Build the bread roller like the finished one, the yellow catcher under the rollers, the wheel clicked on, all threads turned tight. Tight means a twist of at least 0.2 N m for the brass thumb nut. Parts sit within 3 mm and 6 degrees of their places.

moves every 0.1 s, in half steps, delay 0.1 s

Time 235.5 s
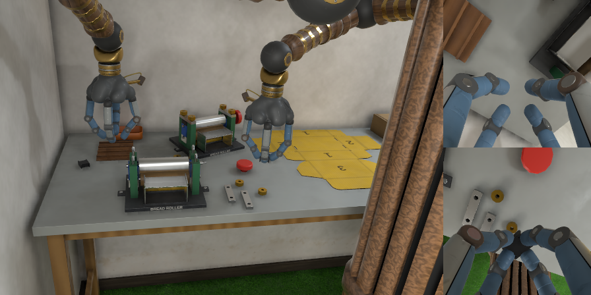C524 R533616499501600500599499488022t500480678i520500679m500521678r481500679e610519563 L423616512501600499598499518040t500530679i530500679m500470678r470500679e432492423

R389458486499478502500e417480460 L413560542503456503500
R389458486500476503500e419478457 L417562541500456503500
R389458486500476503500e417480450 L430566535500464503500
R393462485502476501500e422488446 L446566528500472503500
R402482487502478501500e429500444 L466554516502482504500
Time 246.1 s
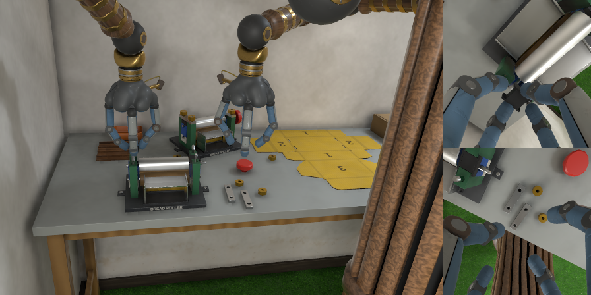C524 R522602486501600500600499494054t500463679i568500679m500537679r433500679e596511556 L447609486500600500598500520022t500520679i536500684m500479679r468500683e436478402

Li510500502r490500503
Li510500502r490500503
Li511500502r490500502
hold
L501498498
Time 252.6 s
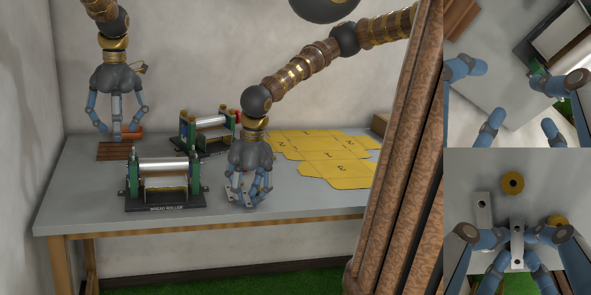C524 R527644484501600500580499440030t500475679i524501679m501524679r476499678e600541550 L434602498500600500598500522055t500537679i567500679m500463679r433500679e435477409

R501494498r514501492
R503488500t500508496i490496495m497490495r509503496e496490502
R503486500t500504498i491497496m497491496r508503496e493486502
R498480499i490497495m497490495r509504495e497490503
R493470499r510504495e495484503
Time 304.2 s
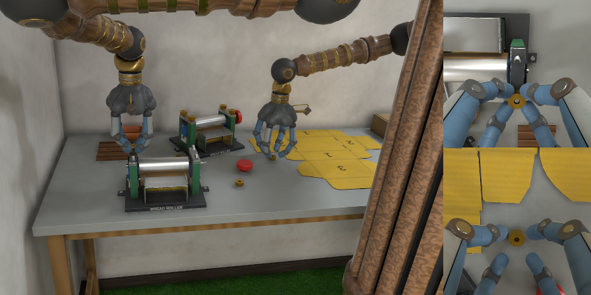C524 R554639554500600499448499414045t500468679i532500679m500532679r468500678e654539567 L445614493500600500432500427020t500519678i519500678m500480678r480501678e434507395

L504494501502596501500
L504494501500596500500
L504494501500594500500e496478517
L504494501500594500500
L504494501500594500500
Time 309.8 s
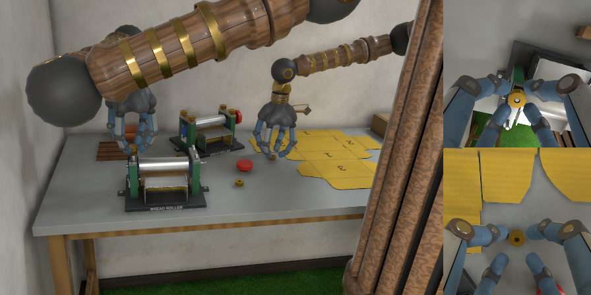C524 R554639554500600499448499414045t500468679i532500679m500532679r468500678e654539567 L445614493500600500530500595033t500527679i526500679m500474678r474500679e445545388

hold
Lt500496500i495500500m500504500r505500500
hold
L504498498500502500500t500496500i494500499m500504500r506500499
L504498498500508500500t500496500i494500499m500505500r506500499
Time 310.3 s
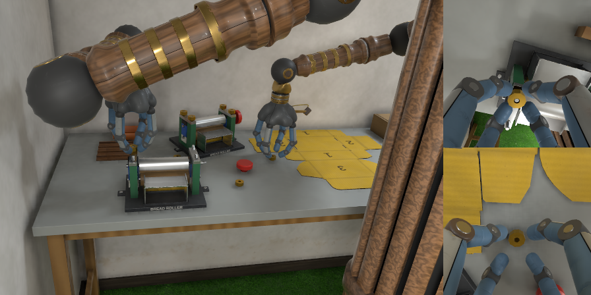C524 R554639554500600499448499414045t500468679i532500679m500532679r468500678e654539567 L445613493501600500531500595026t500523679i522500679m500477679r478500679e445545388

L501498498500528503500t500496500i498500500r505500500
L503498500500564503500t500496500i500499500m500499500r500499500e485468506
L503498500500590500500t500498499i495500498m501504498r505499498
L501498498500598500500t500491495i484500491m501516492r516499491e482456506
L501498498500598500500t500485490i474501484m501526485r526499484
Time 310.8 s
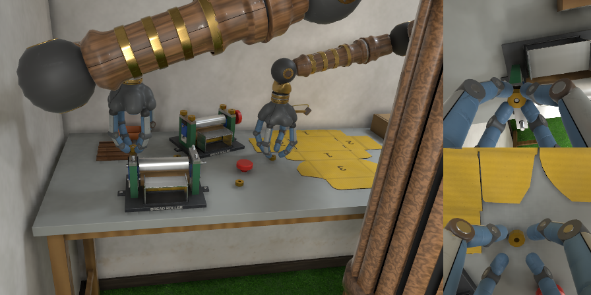C524 R554639554500600499448499414045t500468679i532500679m500532679r468500678e654540567 L445613493500600500580500559021t500519679i520500679m499479679r480501679e441536389

L501498498500600500500t500482488i471501481m501529481r530499480e484458510
L503496500500600500500t500482489i472500482m501528482
L503496500500598500500e485458511
L502494501501598498500m501527483r529498482
L503496500500598500500
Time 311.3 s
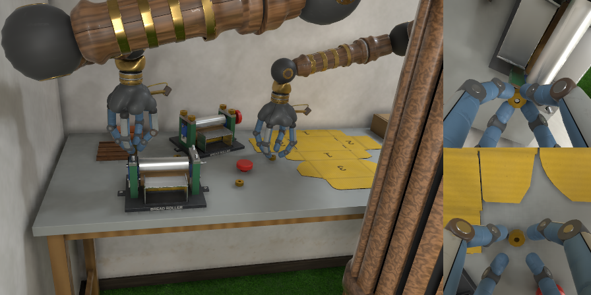C524 R554639554500600499448499414045t500468679i532500679m500532679r468500678e654540567 L445614493500600500595500469019t500519678i519500678m499481678r481501679e438525390

L503496500500596500500e490464512
L502494501500594500500
L502496501500594500500
L502494501500596500500e491468511
L502494501500596500500
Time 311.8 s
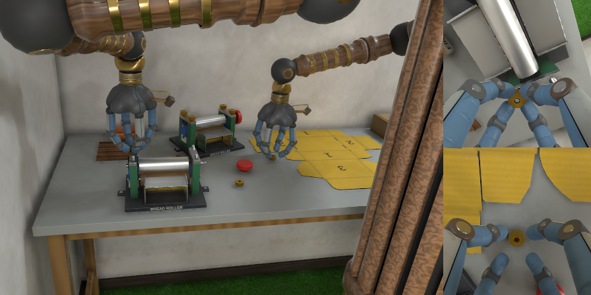C524 R554639554500600499448499414045t500468679i532500679m500532679r468500678e654540567 L445614493500600500534500406019t500519678i519500678m499481678r481501679e436516392

L502494501500594500500e493470515
L502494501502594501500
L502494501502594501500e494470513
L502494501500594500500
L502494501500596500500
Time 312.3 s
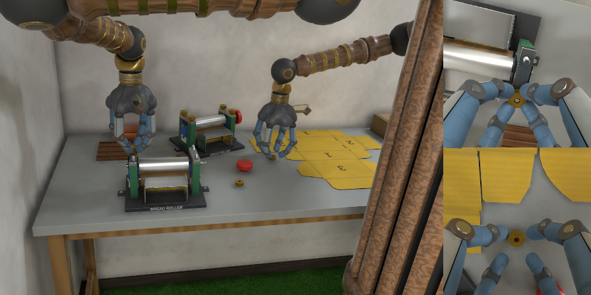C524 R554639554500600499448499414045t500468679i532500679m500532679r468500678e654540567 L445614493500600500448500415019t500519678i519499678m498481678r481503679e434508395

L502494501500596500500i472502482r529496481e496474515
L502494501502596501500
L503494503502596501500i473505483m506527483r529493481
L503494503500596500500e496478515
L503494503500596500500i474511483m511527483r529489481
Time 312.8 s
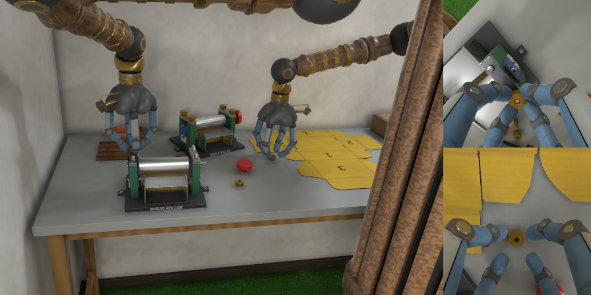C524 R554639554500600499448499414045t500468679i532500679m500532679r468500678e654540567 L445614493500600500401500488018t500519678i519492678m492481677r483508678e434502397

L504494501500596500500i473515483m514526484r527485483
L504494501500584500500i473519483m517526484r525481484e497480513
L506494499502560501500t499483489i472519481m520526483r523478484
L506494499503542500500t499483490i472520482m521526483r523477484
L506494499501534498500t499483490i472521482m522527483r523475484
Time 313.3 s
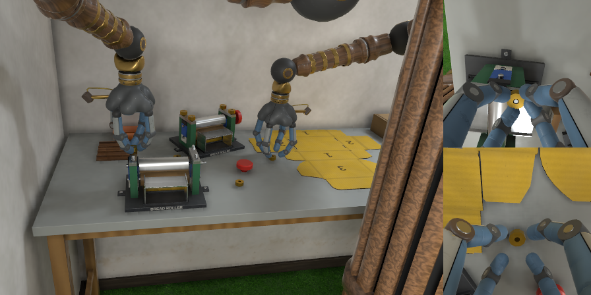C524 R554640554500600499448499414045t500468679i532500679m500532679r468500678e654539567 L445614493500600500414500551017t500518677i518493678m490481677r484510677e433498399

L506494499500534500500t499483489i472521481m523527482
L506494499502534501500t499483489m522527482
L504494498502534501500t499482489m522526482
L501496496500534500500t499483489i469521479m520525483
L501498498500498500500t499483489r522481484
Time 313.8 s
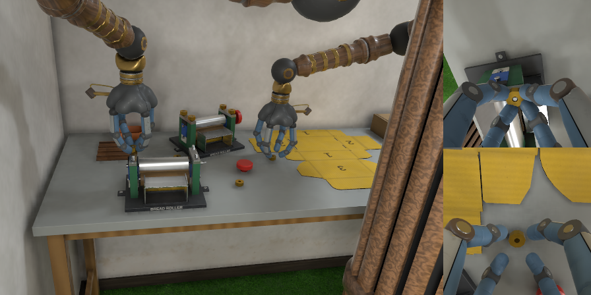C524 R554639554500600499448499414045t500468679i532500679m500532679r468500678e654539567 L446614494500600500433500574016t500518677i521493679m495482677r485504677e433497400

Lt499483490r522481485
Lt499483489r521482485
Lt499483489
Lt499483489i467520478
hold
L501498496502508501500
L501498496502518501500
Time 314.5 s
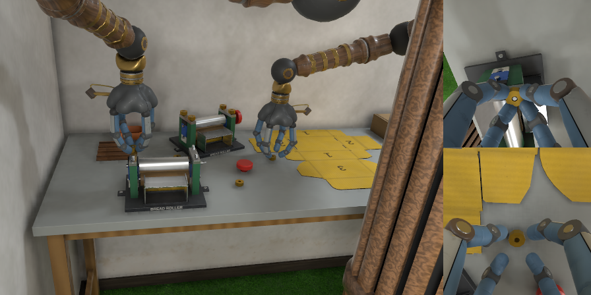C524 R554639554500600499448499414045t500468679i532500679m500532679r468500678e654539567 L446614494500600500429500570016t500518677i522494679m496482677r485503677e433497400

L500498497500526500500
L500498497500528500500
L498498496500526500500t499483490r520482486e499494504
L498498496500526500500
L497498497502518501500t499481489m519522485r518492489
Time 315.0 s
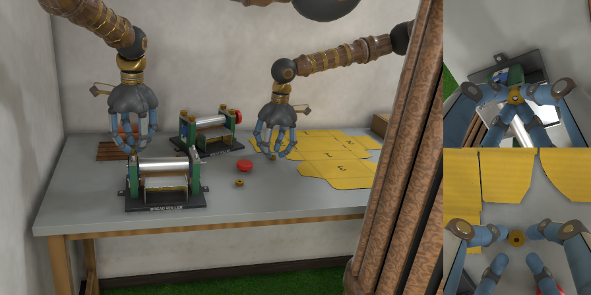C524 R554639554500600499448499414045t500468679i532500679m500532679r468500678e654539567 L446614493500600500446500584016t500519678i521492679m495483677r485495676e433496401

hold
L496498499500504500500t499481488r517493489
L496498499500504500500
hold
L503498500500500500500r517494489
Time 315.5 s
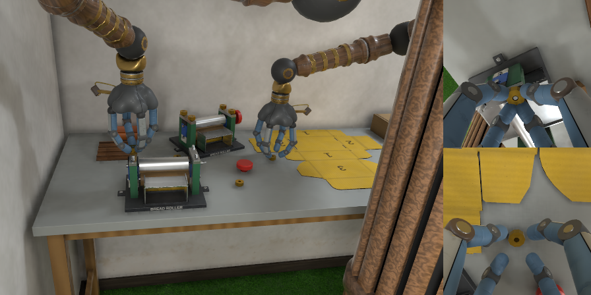C524 R554639554500600499448499414045t500468679i532500679m500532679r468500678e654539567 L446614493500600500448500586017t500519678i521492679m495483677r485495677e433496401

hold
Lt499481489i467521478m519521486r517495490
hold
L503498500500500500500
Lt499480488m518520486r516496490
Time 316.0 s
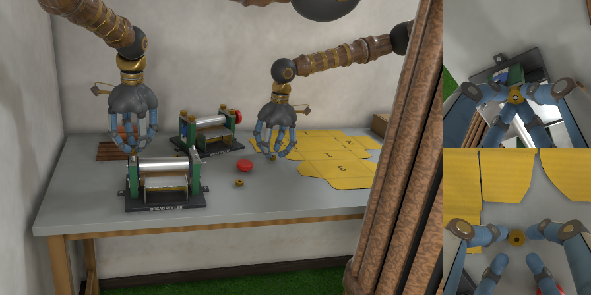C524 R554639554500600499448499414045t500468679i532500679m500532679r468500678e654539567 L446614493500600500446500584017t500520678i522492679m496484677r486496677e433496401

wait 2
Lt499480488m518520487r515496491
R503500500t500501500i499500500m500499500 L503498500t500489494i479508488m510512493r509498495
R504504501t500504498i495500498m500495498r505500498 Lt500499499i498501499m501501499r501500499
R506510499501500498500t500502500i499500500m500499500r501500500 Lt500501500i501500500m500499500r499500500
R506514499t500502499i498500499m500498499r502500499 Lt500502500i501501500m501499500r499500500
R503516500t500505498i493500497m500493497r507500497 Lt500502500i501502500m501498500r498500500
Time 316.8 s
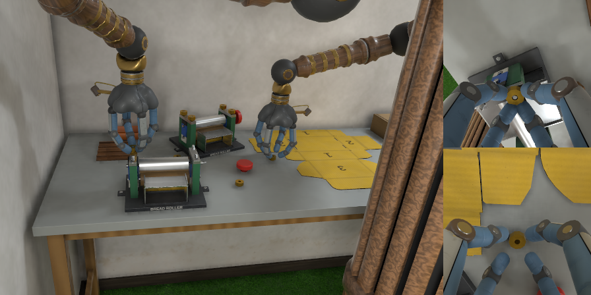C524 R555641554500600500448500414040t500470678i530500678m500529678r470500678e654540567 L446614493500600500447500585020t500521678i524490680m495482677r484497677e433496401

R503516500t500499500i501500500m500501500r499500500 Lt500502500i502502500m501498500r497500500
R501514498t500502499i496500499m500496499r503500499 Lt500504500i504505499m502493500r492501500
Rt500505498i492500497m500492497r507500497 Li504506499m503493501r492502501
Rt500509496i488500494m500488494r512500494 Li503506499m503494501r493502502
R504498498t500496502i505500503m500506503r495500503 Li500507500r496502502
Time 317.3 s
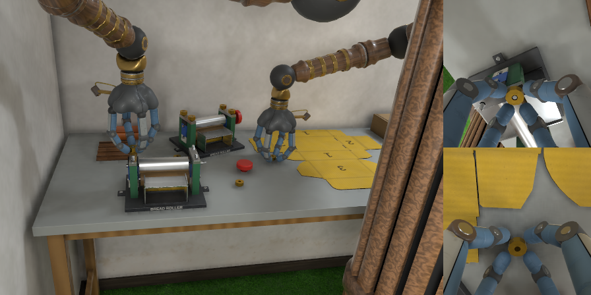C524 R554645554500600500448500414027t500476676i522500675m500522675r477500675e653542566 L446614493500600500447500585031t500526678i528496679m498475678r477498677e433496401

Rt500493504i510500505m500510505r491500505 Li499504500
Rt500492504i511500505m500511505r490500505 Lm501499500
Rt500498502i504500502m500504502r497500502
Rm500501500 L503498497502506501500
Rt500499500
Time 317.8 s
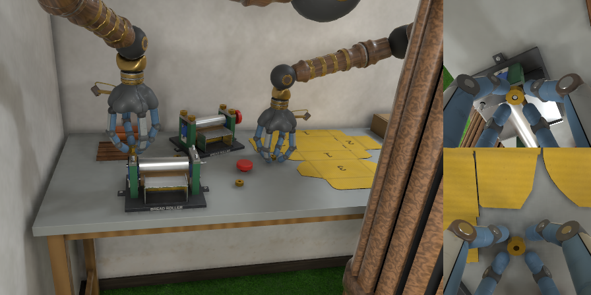C524 R555644554500600500448500414041t500470679i530500679m500530679r470500679e653542566 L446614493500600500448500585034t500526678i528500679m500473678r474499679e433496401

hold
L501496498
Rt500500499i500500499
Rt500503499i497500499m500498500r503499499
Rt500505500i494500500m500495500r506500500 L500498500
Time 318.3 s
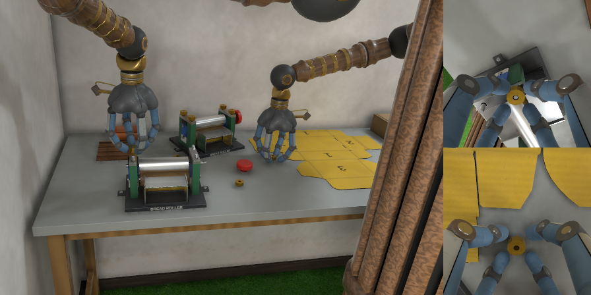C524 R555644554500600500448500414041t500470679i530500679m500530679r470500679e653542566 L446614493500600500449500586034t500526678i527500679m500473678r474499679e433496400

Ri495500500 L497498500
Rt500504500i495500500m500495500r505500500 L497498500
Rt500505500i494500500m500495500r506500500 L500496500
Rt500505500m500495500r505500500 L502482501
Rt500504500i495500500m500495500r505500500 L499466504
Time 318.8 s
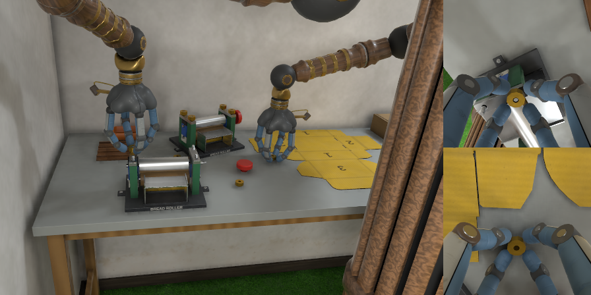C524 R555644554500600500448500414027t500477679i522500679m500523679r478500679e653542566 L445613493500600500449500586034t500526678i527500679m500473678r474499679e433495400

Rt500500499i499500500m500495500r501500500 L483450517500496500500
R501500498t500502499i495500498m500497498r504500498 L465442536500490500500
R498484496500496500500t500509496i486500493m500488493r514500493 L443456559500486500500e495486550
R494464492500492500500t500516492i478500487m500480488r522500487 L426480574500484500500e492504569
R479446478500476500500t500517490i474500484m500477486r526500484 L425494575500482500500e493518575
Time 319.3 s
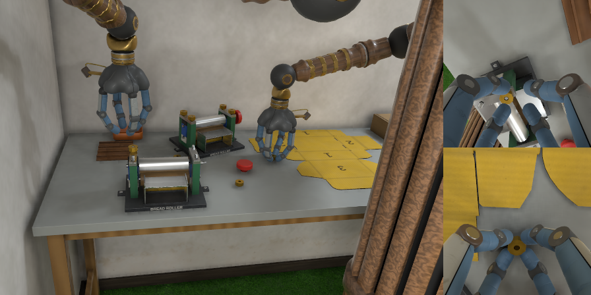C524 R554642553500600500450500413021t500479679i520500679m500520678r480500679e653540567 L435602504500600500443500582034t500526678i527500679m500473678r474499679e433491409

R463438459500458500500m499477486r525499485 L434498565499484502500e495524569
R449442442500442500500 L451498547500488503500e498518553
R441454433500432500500t500515492i475501485r524498486 L470498530503492503500e499512536
R438462431500428500500m498477486 L487498513
R437464432500428500500
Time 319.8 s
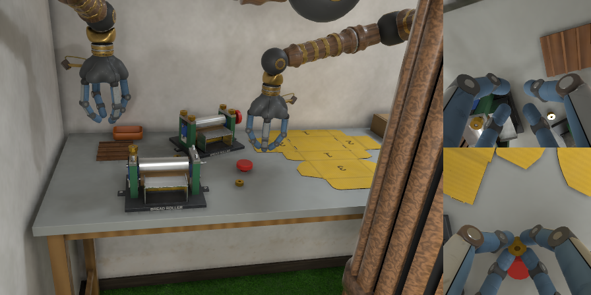C524 R541628540500600500497500400019t500480678i520499679m501519678r481501678e635529568 L420602518501600500433500575034t500526678i527500679m500473678r474500679e432494420

R437466432499430502500e415470487
R437466432499430502500e417470484
R438464433499428502500e418472479
R439464432500428500500e418476474
R437464432502428501500i475502484r524497485e419476469 L503496500
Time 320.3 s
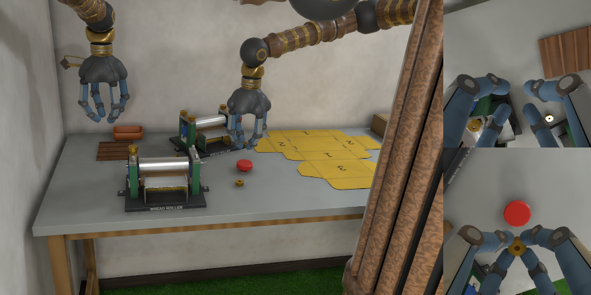C524 R523619522500600500562500421019t500480678i520499679m501519678r481501678e613521563 L420602518500600501433500575034t500526678i527500679m500473678r474500679e432494420

R438466431499428502500e420478465
R437466432499430502500e422478462
R437464432499430502500e423480458
R437466432500428503500e424484453
R438468433500428503500e425486449
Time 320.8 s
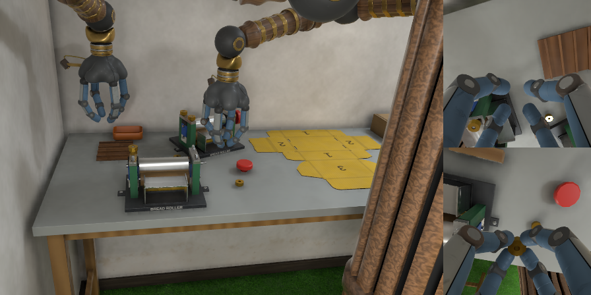C524 R505610503500600500598500478019t500480678i519500679m500519678r481500678e591515552 L420602518500600501433499575034t500526678i527500679m500473678r474500679e432494420

R444474436500432500500e435490449
R449480442500440500500e438492449
R463488457500454503500
R476492472500470503500
R489494488499486502500
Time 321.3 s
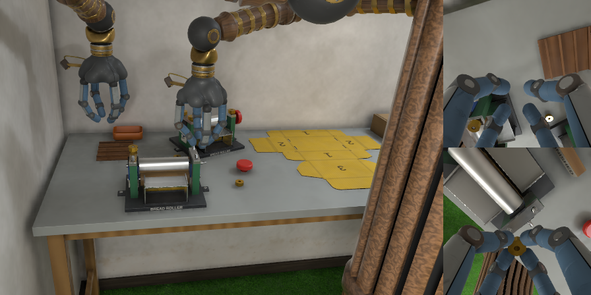C524 R491605488500600500595500532019t500480678i519500679m500519678r481500678e578512541 L420602518500600501433499575034t500526678i527500679m500473678r474500679e432494420

R499498494499496502500
hold
hold
R503510500
R503520500501500498500
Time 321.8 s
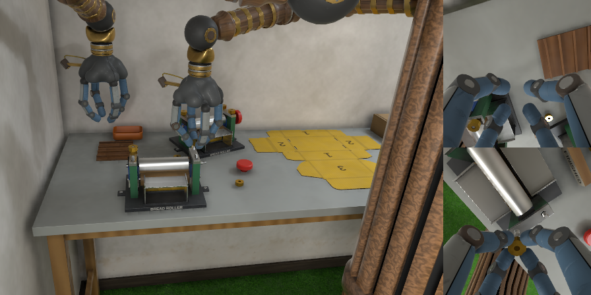C524 R490605487500600500593501536019t500480678i519500679m500519678r481500678e577513541 L420602518500600501433499575034t500526678i527500679m500473678r474500679e432494420

R503522500
R503516497
R504512498
R503508500
R503504500
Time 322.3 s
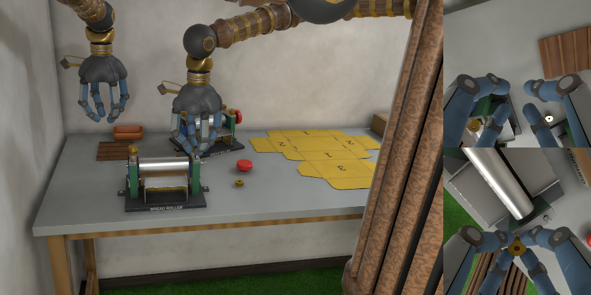C524 R490610487501600500593499536019t500480678i519500679m500519678r481500678e577516540 L420602518500600501433499575034t500526678i527500679m500473678r474500679e432494420

R503504497
R503510497
R503514500e494502492
R503510500e495502493
hold
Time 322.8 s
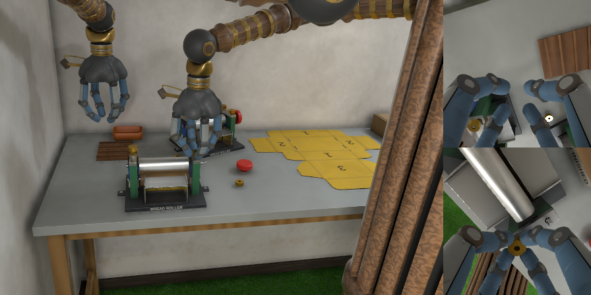C524 R490613487501600500593499536019t500480678i519500678m500519678r481500679e577517539 L420601518500600501433499575034t500526678i527500679m500473678r474500679e432494420

hold
hold
hold
hold
R503500500502506501500
R503500500502516501500
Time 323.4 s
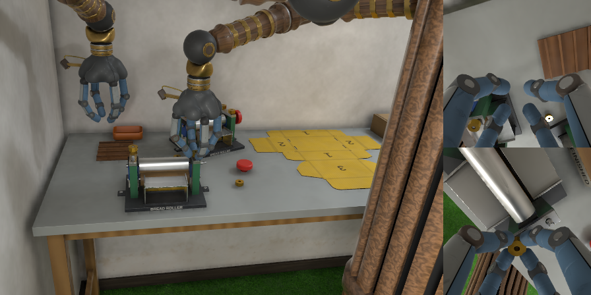C524 R490613487500600500594500535019t500480678i519500678m500519678r481500678e577517539 L420602518500600501433499575034t500526678i527500679m500473678r474500679e432494420

R503500500500548500500
R503500500500580500500
R503500500500594500500
R503500500500596500500
R503500500500596500500
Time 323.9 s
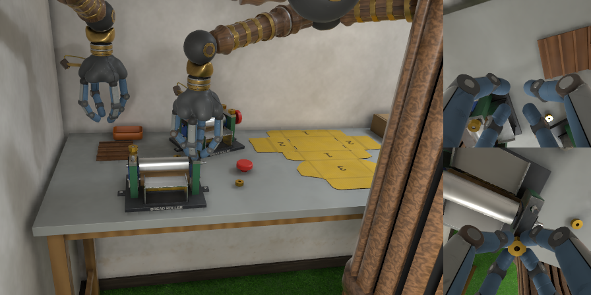C524 R490613487500600500594500467019t500480678i519500678m500519678r481500678e578521539 L420602518500600501433499575034t500526678i527500679m500473678r474500679e432494420

R503500500500596500500t500516491i476501486m498478487r524496486e499518494
R503500500502596501500
R503500500502596501500e499516494
R503500500500594500500
R503500500500594500500e498516493
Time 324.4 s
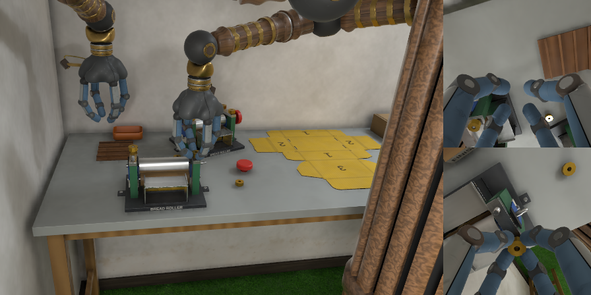C524 R490613487500600500532500405019t500480678i519500678m500519678r481500679e579526539 L420602518500600501433499575034t500526678i527500679m500473678r474500679e432494420

R503500500500596500500
R503502500500596500500e499516494
R503500500500596500500
R503500500500594500500
R503502500500594500500e501520493
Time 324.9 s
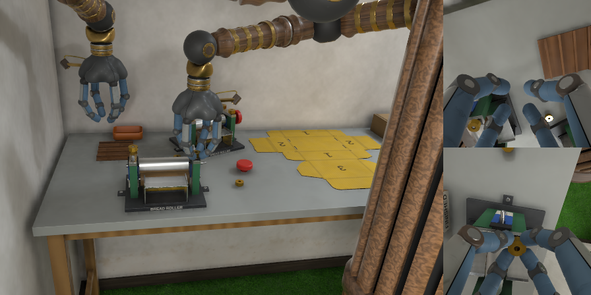C524 R490613487500600500444500417019t500480678i519500678m500519678r481500679e580530538 L420602518500600501433499575034t500526678i527500679m500473678r474500679e432494420

R503502500500596500500
R503500500500596500500e499518492
R503500500500594500500
R503502500502594501500
R504500501502596501500e502522491
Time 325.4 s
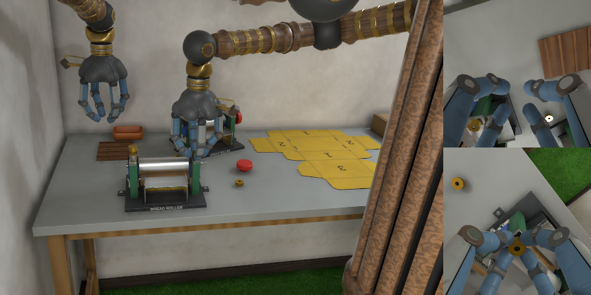C524 R490613487500600501400500493019t500480678i519500679m500519678r481500679e581536537 L420602518500600501433499575034t500526678i527500679m500473678r474500679e432494420

R503500500499596502500
R503502500500594500500e505524491
R503502500500594500500
R503500500502594501500e502524488
R504500498502596501500
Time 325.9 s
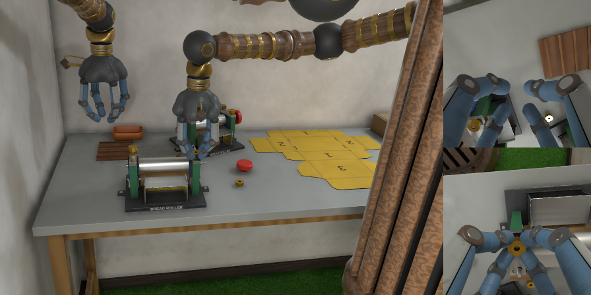C524 R490613487500600500433500574019t500480678i519500679m500519678r481500679e582542535 L420602518500600501433499575034t500526678i527500679m500473678r474500679e432494420

R503502500502596501500e501526486
R503502500500598500500i476500485m499478487r525497485
R503500500500600500500e504528485
R503500500502600501500
R503500500502598501500e501528483
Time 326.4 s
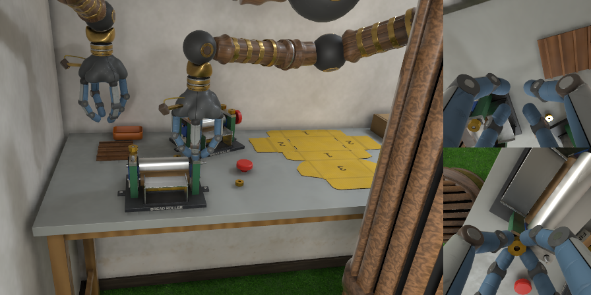C524 R490613487500600500520500598019t500480678i519499678m500519678r481500679e584550532 L420602518500600501433499575034t500526678i527500679m500473678r474500679e432494420

R503502500502598501500
R503502500502590501500e501526480
R503500500502554501500
hold
hold
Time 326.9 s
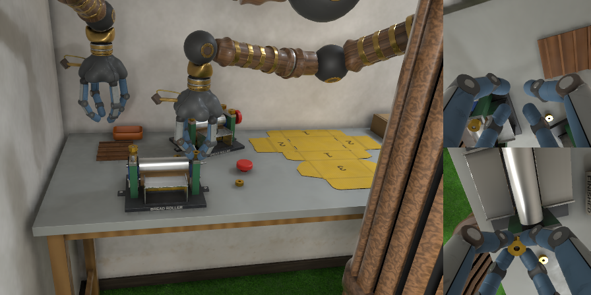C524 R490613487500600500573500568019t500480678i519499678m500519678r481500679e585556529 L420602518500600501433499575034t500526678i527500679m500473678r474500679e432494420

hold
R503498500500500500500
hold
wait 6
Rt500515492i478501488m499481489r523497487
R501502498500498500500t500507497i490501495m499491496r511499495
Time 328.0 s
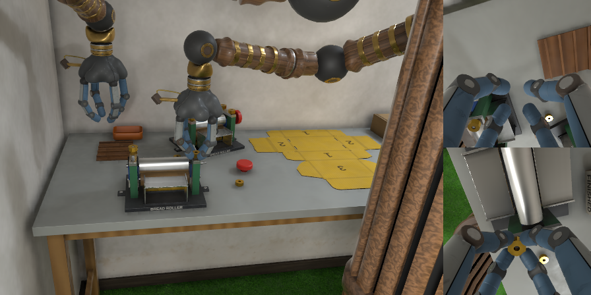C524 R490613487500600500573500568019t500480678i519500678m500519678r481500679e585556529 L420602518500600501433499575034t500526678i527500679m500473678r474500679e432494420

R501502498500494500500t500499500i500499500m500501500r499500500
R503502500500484500500i501500500
R503502500500452500500t500498499i501500499m500501499r499500499
R501502498500418500500t500498499i502500499m500502499r499500499e490472512
R503500497500402500500t500497500i504500500m501504500r497500500
